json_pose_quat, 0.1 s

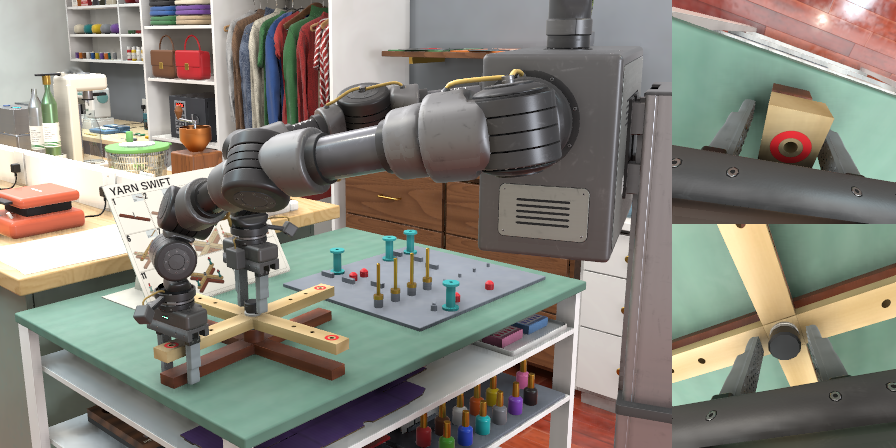R 606 -9 93, 0 0 -100, -93 37 0, 47. L 654 165 19, 0 0 -100, 96 -27 0, 60. Base. Camera -132 1239 600, 40 -88 -24, -91 -41 -1
{"right": {"position": [0.606, -0.009, 0.093], "rotation": [0.001, 0.561, -0.828, 0.000], "gripper": 0.047}, "left": {"position": [0.654, 0.165, 0.019], "rotation": [0.001, -0.796, -0.605, 0.000], "gripper": 0.060}, "base": [0.000, 0.000, 0.000]}

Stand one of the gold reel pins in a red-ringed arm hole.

{"left": {"position": [0.654, 0.165, 0.021], "rotation": [0.001, -0.796, -0.605, 0.001]}}
